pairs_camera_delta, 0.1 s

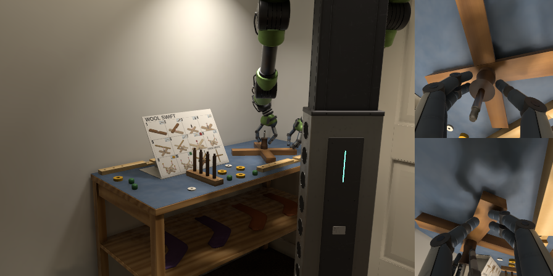R 469 37 2162, -42 89 18, 46 38 -80, 15, tips 0 -17 145, 12 16 147, -12 15 147. L 318 13 2143, -17 95 25, 95 23 -23, 40, tips 0 29 145, 12 -28 147, -12 -28 147. Base. Camera 1351, 0 -98 -21

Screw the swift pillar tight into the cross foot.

R: position x=+0 y=+5 z=-2 rotation rx=-0.2 ry=-0.1 rz=+0.1 grip=+6 thumb thumb_x=+0 thumb_y=+0 thumb_z=+1 index index_x=+0 index_y=+10 index_z=+4 middle middle_x=+0 middle_y=+0 middle_z=+0 | L: position x=+1 y=+0 z=+0 rotation rx=+0.3 ry=-37.3 rz=-8.7 grip=+1 thumb thumb_x=+0 thumb_y=+0 thumb_z=+0 index index_x=+0 index_y=+0 index_z=+0 middle middle_x=+0 middle_y=+0 middle_z=+0 | base forward=+0 left=+0 turn_left=+0.0
